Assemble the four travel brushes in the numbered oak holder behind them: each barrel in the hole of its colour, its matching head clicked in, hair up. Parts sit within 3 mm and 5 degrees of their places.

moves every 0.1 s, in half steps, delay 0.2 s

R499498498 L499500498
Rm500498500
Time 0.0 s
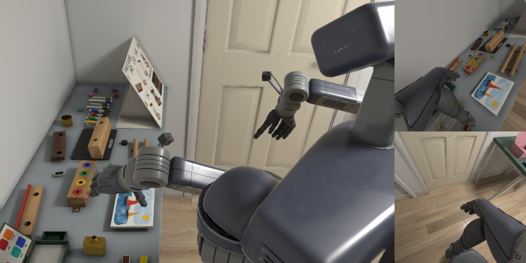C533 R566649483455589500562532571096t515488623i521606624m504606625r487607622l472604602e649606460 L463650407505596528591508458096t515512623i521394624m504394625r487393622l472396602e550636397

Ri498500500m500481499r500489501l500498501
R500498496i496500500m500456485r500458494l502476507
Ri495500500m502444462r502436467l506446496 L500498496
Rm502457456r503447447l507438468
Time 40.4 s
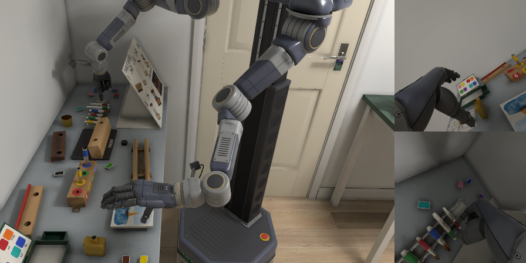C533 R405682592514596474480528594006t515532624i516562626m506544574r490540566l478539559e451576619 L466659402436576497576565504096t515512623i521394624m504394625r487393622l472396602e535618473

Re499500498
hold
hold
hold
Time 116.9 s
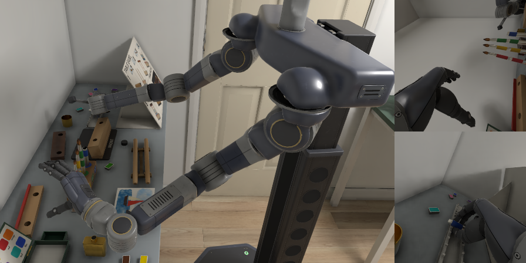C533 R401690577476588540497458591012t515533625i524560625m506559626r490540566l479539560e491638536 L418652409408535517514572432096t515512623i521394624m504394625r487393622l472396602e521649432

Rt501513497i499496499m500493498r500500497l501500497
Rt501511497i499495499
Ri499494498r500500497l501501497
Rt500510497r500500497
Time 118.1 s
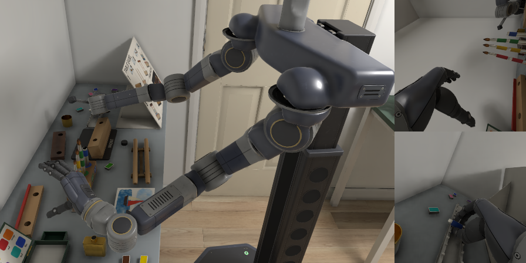C533 R402690577476588540497458591010t515534624i524560625m506558625r490541557l478541552e492638536 L418652409408535517514572432096t515512623i521394624m504394625r487393622l472396602e521649432

hold
R503476486500498500500m499494497r500502499
R505452472503494501500
R513432458512482502500
R518422445523470503500e550526531
R522426439529462503500e556526531
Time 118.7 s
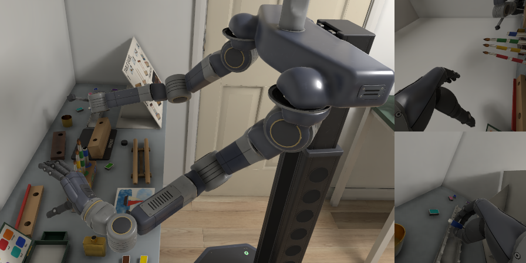C533 R402684573474588541494456590010t515534624i524560625m506558625r490543556l478541551e496641539 L418652409408535517514572432096t515512623i521394624m504394625r487393622l472396602e521649432

R523436436531458502500e559524527
R523448436533456501500
R522456439536456502500
R524462442538458502500
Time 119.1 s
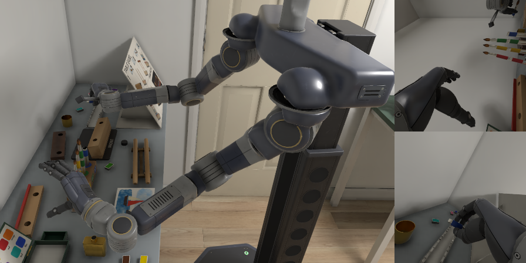C533 R406668560459577549470438573010t515534624i524560625m506558625r490543556l478541551e510647545 L418652409408535518514572432096t515512623i521394624m504394625r487393622l472396602e521649432

R524466444539460499500e548502527
R523470447539460499500e542492532
R521472448539460499500e539486536
R521476448540462496500e531480537
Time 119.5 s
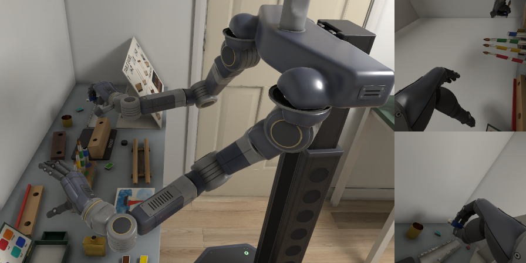C533 R409660549445564554454423544010t515534624i524560625m506558625r490543556l478541551e519649549 L418652409408535517514572432096t515512623i521394624m504394625r487393622l472396602e521649432

R522478449542464496500e523472540
R522480449542464497500e518466542
R522482449540464498500e512460543
R524484449542466496500e504454542
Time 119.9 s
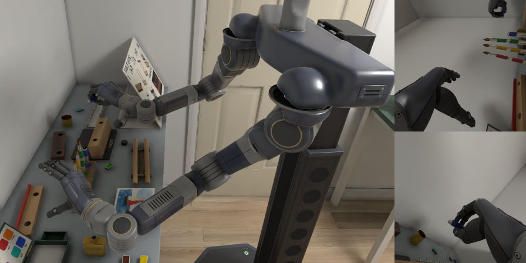C533 R413654538431549553444417504010t515534624i524560625m506558625r490543556l478541551e527644557 L418652409408535517514572432096t515512623i521394624m504394625r487393622l472396602e521649432

R524486449542466496500
R521486448542466496500
R521488448544466497500
R522488445544466497500
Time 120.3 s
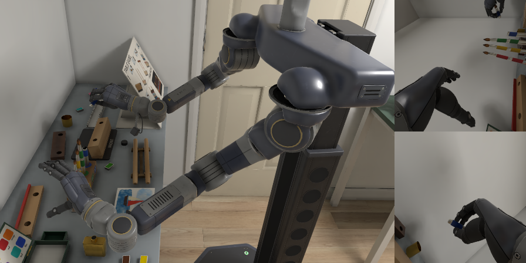C533 R418650525417534545447426458010t515534624i524560625m506558625r490543556l478541551e528632569 L418652409408535517514572432096t515512623i521394624m504394625r487393622l472396602e521649432

R522490443543466495500
R521492441543466495500
R522494439542466496500
R522496432542466496500e456440510
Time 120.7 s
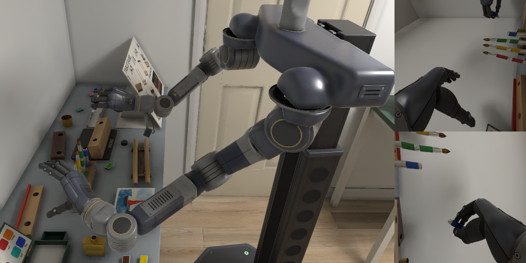C533 R421648514409525534458445428010t515534624i524560625m506558625r490543556l478541551e526622573 L418652409408535517514572432096t515512623i521394624m504394625r487393622l472396602e521649432

R519500427542466496500e447440503
R516506419542464496500e435442490
R511514413541464494500
R497528415536468493500
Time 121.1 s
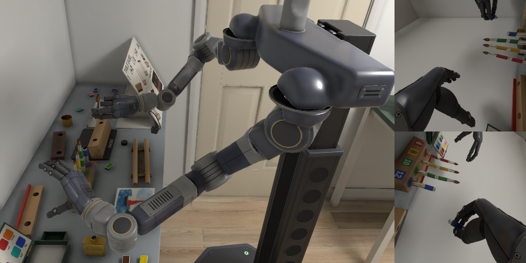C533 R425648496403519514482478404010t515534624i524560625m506558625r490543556l478541551e513606575 L418652409408535517514572432096t515512623i521394624m504394625r487393622l472396602e521649432

R481540423529474497500
R472542449516484497500
R472534475506494498500
R485518491
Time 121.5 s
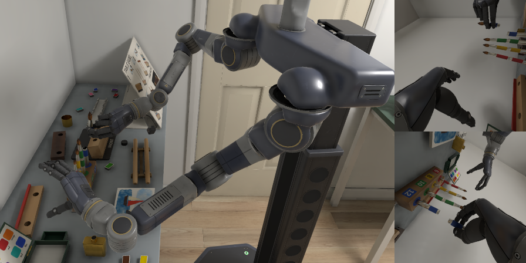C533 R423655478402522497504503400010t515534624i524560625m506558625r490543556l478541551e497602567 L418652408408535517514572432096t515512623i521394624m504394625r487393622l472396602e521649432

R497504499
hold
hold
R502504499
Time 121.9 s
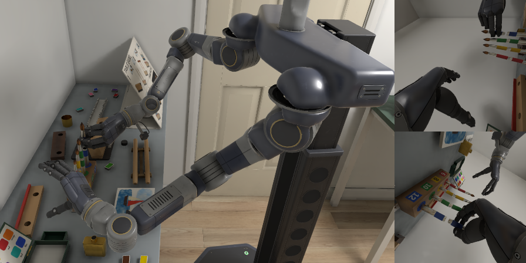C533 R420659476403522496505504400010t515534624i524560625m506558625r490543556l478541551e496605565 L418652409408535517514572432096t515512623i521394624m504394625r487393622l472396602e521649432

R502512499
R503514501t499510497m500494497e498510496
R503512501e498508496
R504506498e498508496
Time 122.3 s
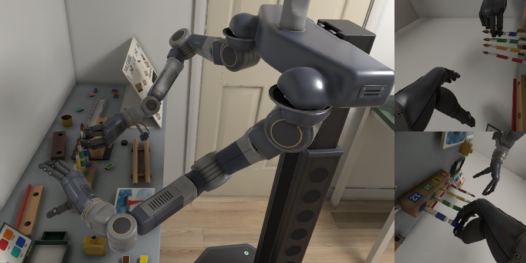C533 R420660476403523496505504400010t515534624i524560625m506558625r490543556l478541551e496606565 L418652408408535517514572432096t515512623i521394624m504394625r487393622l472396602e521649432

R504504498500500500500e498506496
Re496502495
hold
Rt502513496m500492497
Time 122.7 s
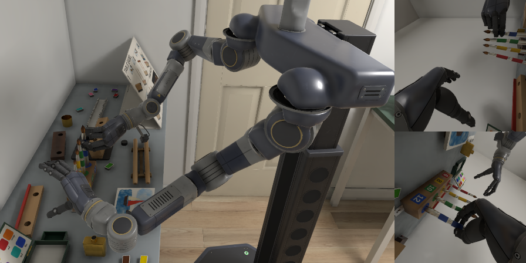C533 R420662476403522496505503400010t514534624i524559625m506558625r490543556l478541551e496607565 L418652408408535517514572432096t515512623i521394624m504394625r487393622l472396602e521649432

R501504502t503521492i498492497m500489495r500500501
R499506503t504524490i498490496m500487494r499500500
R497508503t504525490
R497510503m499486493
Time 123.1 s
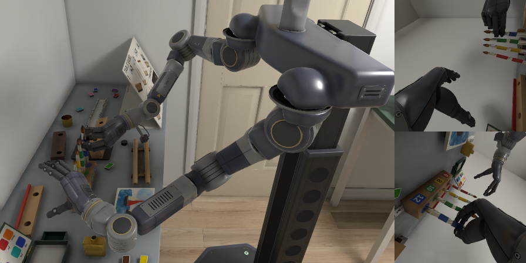C533 R419662477403522496505504400009t514534624i523559625m506558625r490543556l478541551e496607565 L418652408408535517514572432096t515512623i521394624m504394625r487393622l472396602e521649432

R498512505
R498512505
hold
hold
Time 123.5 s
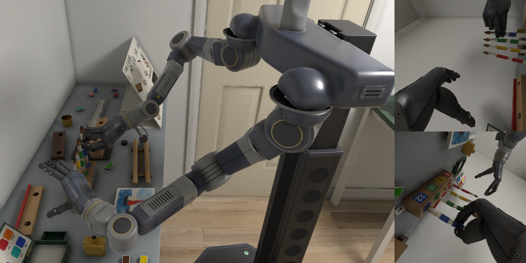C533 R419663477402521496505503400008t513535624i523559624m508558625r489543556l478541551e497608565 L418652408408535517514572432096t515512623i521394624m504394625r487393622l472396602e521649432

hold
R504506500t506524491
R506502500t505518494i499492498m498489495
R506502500t501506498i500498499m499496498
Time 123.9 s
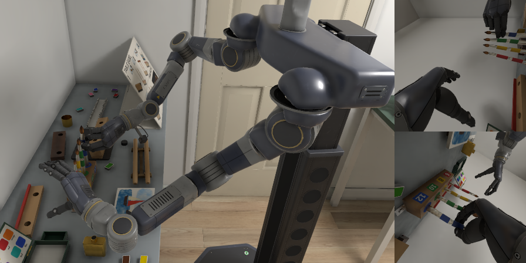C533 R419663477402521496505503400008t513535624i523559624m508558625r489543556l478541551e497608565 L418652408408535517514572432096t515512623i521394624m504394625r487393622l472396602e521649431

Rt499499500i500501500m500501500
Rt500498500i500502500m501502500
Rt500497500i500503500m501503500
Rt501497500i500504500m500504500
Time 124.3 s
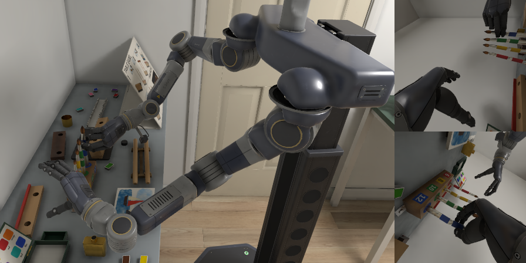C533 R419663477403522496505503400011t512533624i523560625m508559625r489543556l478541551e497608565 L418652409408535517514572432096t515512623i521394624m504394625r487393622l472396602e521649432

Rt500497500
Rt501498500i500502500m500504500r500499502l500499501
R506494498t501498500m499502500r501497503l500499504
R521480498t502499500i500501501r500498506l500499503
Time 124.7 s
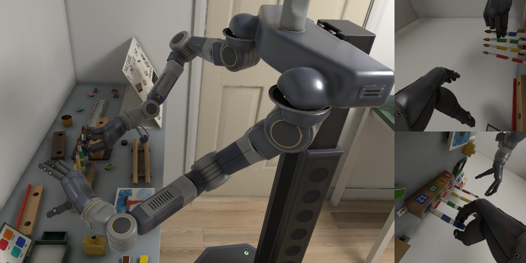C533 R419663477403522496505504400018t513530624i523564625m508563625r489543556l478541551e497608565 L418652409408535517514572432096t515512623i521394624m504394625r487393622l472396602e521649432

R535464501r500500504l501499505
R538454502r500500503l501500503
R530454500r500500502l500500503
R517472499r500500502l500500502
